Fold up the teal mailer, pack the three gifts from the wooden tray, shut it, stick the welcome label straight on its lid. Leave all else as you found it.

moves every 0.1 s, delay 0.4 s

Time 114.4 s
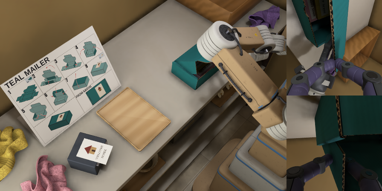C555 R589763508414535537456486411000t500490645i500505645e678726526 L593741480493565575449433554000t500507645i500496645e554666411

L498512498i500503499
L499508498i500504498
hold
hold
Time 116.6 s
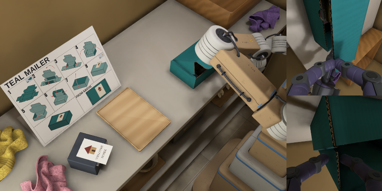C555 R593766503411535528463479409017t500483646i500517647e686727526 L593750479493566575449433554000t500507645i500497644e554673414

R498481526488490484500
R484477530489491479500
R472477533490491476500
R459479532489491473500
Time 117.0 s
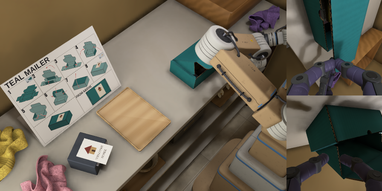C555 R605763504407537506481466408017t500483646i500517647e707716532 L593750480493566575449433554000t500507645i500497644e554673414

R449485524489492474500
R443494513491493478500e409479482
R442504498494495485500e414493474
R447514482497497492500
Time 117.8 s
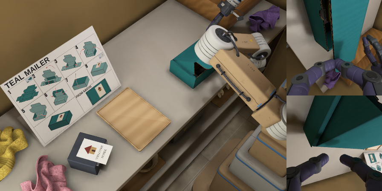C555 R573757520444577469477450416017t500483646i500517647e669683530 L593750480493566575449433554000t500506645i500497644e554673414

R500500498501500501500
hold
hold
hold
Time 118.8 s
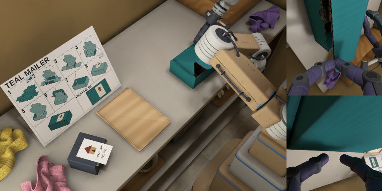C555 R562763513446578469477451416017t500483646i500517647e653688522 L593750480493566575449433554000t500506645i500497644e554673414

R499506500502497501500
R500506498502498501500
R502505496
R503503497 L499498500
R502502497 L498498502
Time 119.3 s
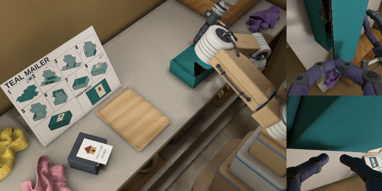C555 R562763513446578469478451416017t500483646i500517647e653689521 L593750480493566575449433554000t500506645i500497644e554673414

Rt500498501 L497503502
Rt500497501 L497508502
L496512502
R502501497t500496501 L495513503
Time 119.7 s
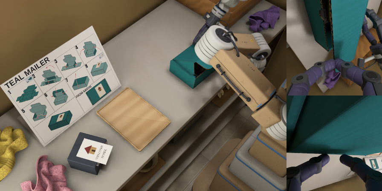C555 R561765513445578470480452415016t500484645i500517647e653690521 L593750480493566575449433554000t500506645i500496644e554673414

R503500496499500499500 L493513505
R505498494 L492512506i500508497
R509495491 L491511507t500498499i500510496
R512492488t500498501 L491509507t500497499i500511495
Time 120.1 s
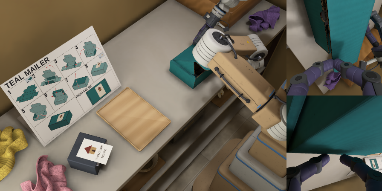C555 R561765513445578470480452414016t500484645i500517647e653690521 L592753480494566575449433554000t500505644i500494645e552676413

R513489486t500501500 L490508508i500511495
R513486485t500505499 L489506509t500496498i500512494
R513485485499500499500t500507498 L489504508t500495498i500514494e495504497
R513486486t500509498 L489502508t500494497i500515493
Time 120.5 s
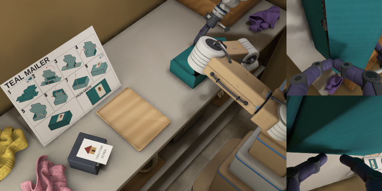C555 R562764512446578470479452415021t500479647i500517647e654689522 L589759483494566575449433554000t500505644i500493646e549682412

R510492489502497501500t500507498 L494500505501500500500t500493497i500516493
R509500491504493502500t500501500 L499500500t500492497i500517492
R508503492505491503500t500499500i500502501 L502499497t500494497i500514493
R507506494506491503500i500503501 L503499496t500501500i500504498
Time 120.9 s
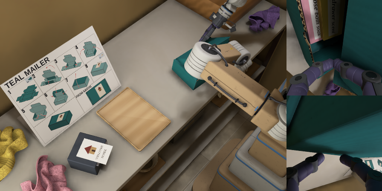C555 R568760507446578469479452415023t500478647i500517646e660685525 L585763487493566575449433554000t500505644i500493646e547685411

R507508494507490503500 L504499495t500502500i500503499
R507510494507490502500 L504498494t500502500i500503499
R508512494507489502500 L503494491
R510514495508488502500i500503502 L501490487
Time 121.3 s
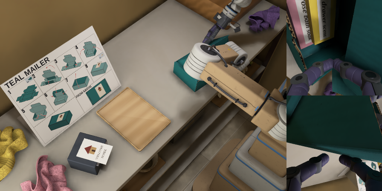C555 R571758504445578469487456411016t500483646i500515646e663683527 L584764488493566575449433554000t500505644i500493646e547686410

R511516495510486503500 L495483479
R510517495511484504500i500505503e496502498 L489477472t500500499i500507497
R510517496512482504500e496501498 L480474467t500503501i500503498
R510516497512483504500e496502498 L476476469t500499500i500511495
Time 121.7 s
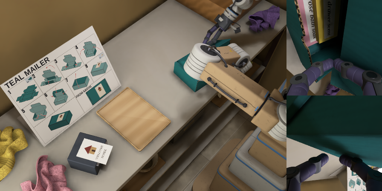C555 R571759502444577469502464407017t500482646i500516646e663683527 L586763484493565576449433554000t500506644i500493646e547686410

R505510498510486504500 L485485478t500495498i500511495
R504508499507490503500 Lt500501500i500501499
R504508499504493502500i500500499 Lt500502502i500499502
R503507499502496500500i500498499
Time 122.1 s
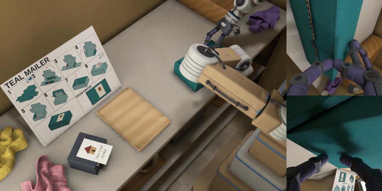C555 R574764501445578469525479405019t500483646i500518647e663683527 L581755473493565576449433553000t500507644i500493646e541679401

R503506499 Lt500500501
Rt500498501i500498499 Lt500498500i500501500
Rt500497502 Lt500496498i500508496
Lt500491495i500516491
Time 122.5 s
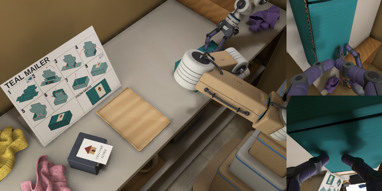C555 R575767501445577469540492409019t500484645i500520648e663683527 L577752468493565575449433554000t500508645i500493646e537676394

Lt500487492i500522487
Rt500497502 Lt500493497i500512494
Rt500496502 Lt500501500i500502499
hold
L500498499
Rt500495502
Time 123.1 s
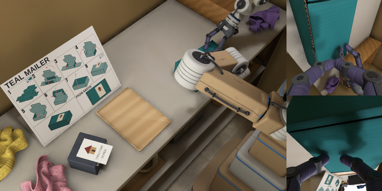C555 R575767501445578469542493409017t500484645i500517646e663683527 L577752468493565575449433554000t500508645i500495646e537676394

L500499499
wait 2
Rt500495503
R502501499t500491502i500503500 L492499498500499501500t500500499i500501499
R502491499t500490502 L476501494501499502500t500505500i500494500
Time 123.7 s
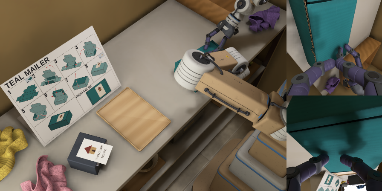C555 R575767501445578469542493409017t500483646i500517646e663683527 L577752468493565575449433554000t500509645i500495646e537676394

R502478501501500499500t500491502 L459502489502498504500t500511501i500486501e480516454
R501465503503499499500t500499500 L446503485502497505500t500512501i500484501
R502459506506499498500t500504499 L439504482503496506500i500489501
R503459509508499497500t500505498 L437504479503496506500t500503500
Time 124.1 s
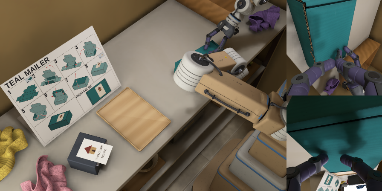C555 R576766501446578469542493409022t500480647i500518646e663683527 L574752467492565575449432553000t500510645i500495646e537676392

R502466509507499497500 L439504476503497507500e497517445
R502475507505499498500 L440504472503496507500t500499500e502514448
R502486504503499498500 L444503467503496507500e506511451
R502494502 L448503462503496508500i500501500
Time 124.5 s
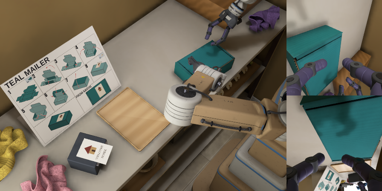C555 R576752503448581474542498409026t500477647i500520647e665673526 L549754461484562577452427549025t500522646i500480647e529685369

R501498500 L453503457503496508500
L458503450503496507500
L466502445503496507500
L471501441503495507500
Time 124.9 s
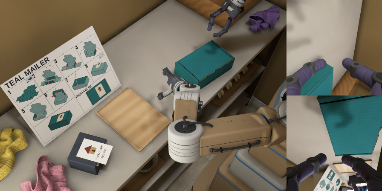C555 R576743506451584478543502410024t500479646i500520647e666665523 L523756448474557578457421543025t500521646i500479647e529690346

L478500438503496507500
L485500437502496507500
L489500435502496506500
L491500436503497506500
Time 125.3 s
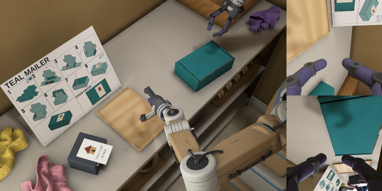C555 R576743506451584478544502410024t500479646i500520647e665664523 L505758426463550578463415537024t500521646i500480647e538695324

L487500435503497506500
L480500438502496506500e523500485
L472501442502496507500e511504494
L465501447503496507500e499507501
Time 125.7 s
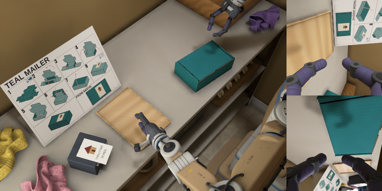C555 R576743506451584478544502410024t500479646i500520647e665665523 L497758398454544577469410532024t500521646i500480647e554696306

L467501456503496506500
L476500468502497505500
L487499483501498503500
L495498493
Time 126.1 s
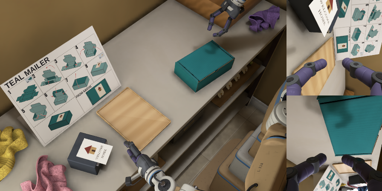C555 R576743506451584478544502410024t500479646i500520647e665665523 L486759371446536576476407527024t500521646i500480647e564696298

hold
hold
hold
hold
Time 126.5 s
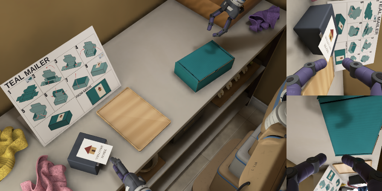C555 R576743506451584478544502410024t500479646i500520647e665665523 L477760359442531575481405524024t500521646i500480647e561699300

hold
R502499501 L503497501
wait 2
L502498501
hold
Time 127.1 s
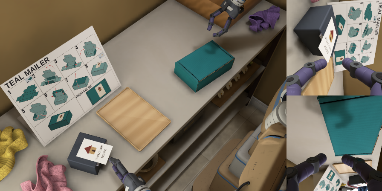C555 R576743506451584478544502410024t500479646i500520647e665665523 L476759359441531575481405524024t500521646i500480647e561699301

L502499501
L501504501
L499509500499499500500e478496515
L497514502
L497521508
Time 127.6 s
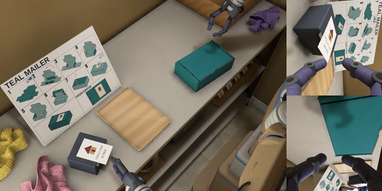C555 R576743506451584478544502410024t500479646i500520647e665665523 L477759359441531575481405524024t500521646i500480647e561699300

L497519512501500501500
L496514513
L493507513e491513514
L491502515e495509508
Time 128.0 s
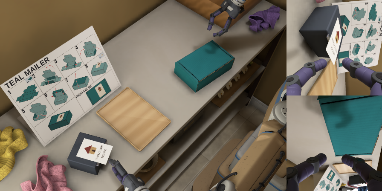C555 R576743506451584478544502410024t500479646i500520647e665665523 L475765360441532574480405525024t500521646i500480647e553698307

L490500514e496506507
L491499513e497503506
L494498508
hold
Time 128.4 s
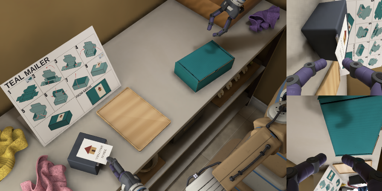C555 R576743506451584478544502410024t500479646i500520647e665665523 L472771365441531575481405524024t500521646i500480647e544704317

L501497501
hold
hold
Lt500496500i500505500
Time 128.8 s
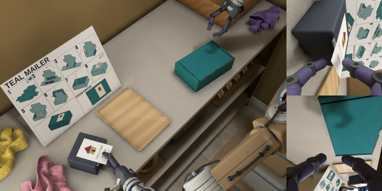C555 R576743506451584478544502410024t500479646i500520647e665665523 L468772370441531574481405524024t500521646i500480647e543706319

hold
Lt500496501i500505500
Lt500496501i500505500
Lt500495500i500505500
Lt500494500i500505500
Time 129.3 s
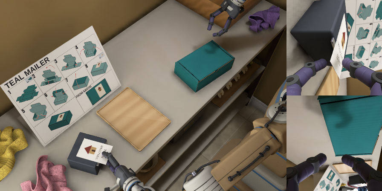C555 R576743506451584478544502410024t500479646i500520647e665665523 L468771370441531574481405524022t500520646i500481647e543705319

Lt500494500i500506500
Lt500495500i500506500
Lt500500499i500506500
Lt500496498i500504498
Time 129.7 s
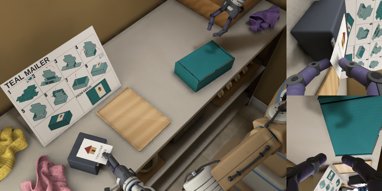C555 R576743506451584478544502410024t500479646i500520647e665665523 L468771370440531574481405524010t500514646i500487647e543705319

L501491500t500491496i500509495
L500475501t500486494i500514491
L502459504t500487494i500516491
L508446510500501499500t500488494i500517491e529474465
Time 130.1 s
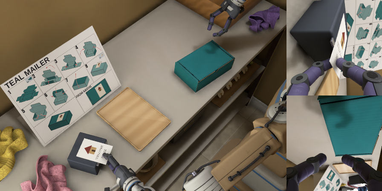C555 R577743506451584478544502410024t500479646i500520647e665665523 L468771370440531574481405524000t500511647i500494647e543705319

Re497501499 L519449522500504499500e528479472
L532465536499506499500
L537482545499507498500
L538487550499508498500
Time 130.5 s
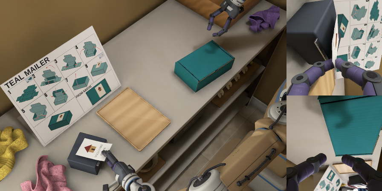C555 R576743506451584478544502410024t500479646i500520647e665665523 L468763371440531574481405524000t500508645i500496645e547699312

L535492552499508498500
L531494555499508498500
R502498500 L526496557499507498500
L524497559499507498500
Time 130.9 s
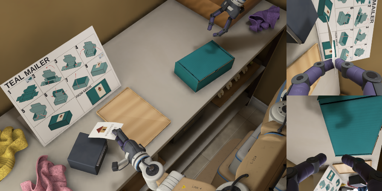C555 R577743506451584478544502410024t500479646i500520647e665665523 L479747385446532578481405526000t500507645i500496645e556692304

L524498557499507498500
L527498558499507499500
L528498555499507499500
L531498555499508498500e476508539
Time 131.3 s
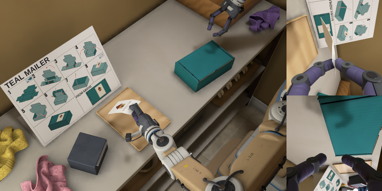C555 R576743506451584478544502410024t500479646i500520647e665665523 L493745409456535583482406530000t500507645i500496645e550694309

L534498553499507498500e478506542
L537498551498507499500e480503543
L542498548498508498500
L545498544499508498500
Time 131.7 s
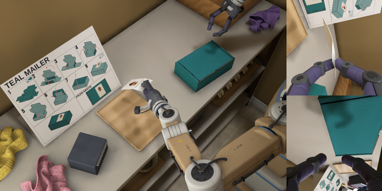C555 R576743506451584478544502410024t500479646i500520647e665664523 L504745434466537586483407533000t500507645i500496645e540699322

L548497539499507499500
L553498535499507499500
L555498529499507498500
L558499524499507498500
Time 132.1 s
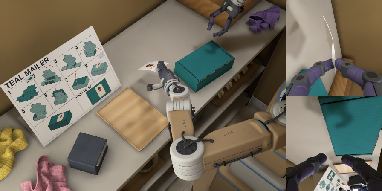C555 R577743506451584478544502410024t500479646i500520647e666665523 L520746457477540589484409537000t500507645i500496645e531701340

L561499519499507498500e501502540
L562499516499507498500
L554498512499506499500
L540499508499504499500
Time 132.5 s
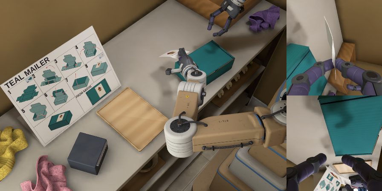C555 R577743506451584478544502410024t500479646i500520647e666665523 L542745472487542590486409540000t500507645i500496645e529703357

L522499504
L510499501500501500500
L502499500500501500500
L500499499
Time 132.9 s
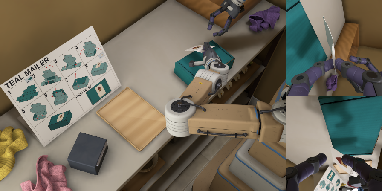C555 R577743507451584478544502410024t500479646i500520647e665664523 L568745480497543590488410543000t500507645i500496645e530705374

hold
hold
hold
L500499499
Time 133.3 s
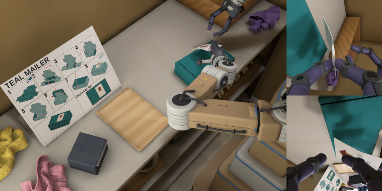C555 R577743507451584478544502410024t500479646i500520647e665664523 L573746481499544590488411543000t500507645i500496645e531706378

hold
hold
L501499499
hold
R502499498500501500500 L501500499501500500500
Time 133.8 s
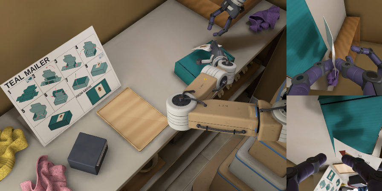C555 R577743507451584478544502410024t500479646i500520647e666664523 L573746481499544590488411543000t500507645i500496645e531705378

R507502493500506500500 L501504500506497496500
R511505489500511500500 L500510500510495492500
R505507490500508501500 L499514499505496493500
R497510492 L499516499499498494500
R492512492 L501517499496499495500
R490512491 L502518498496500496500
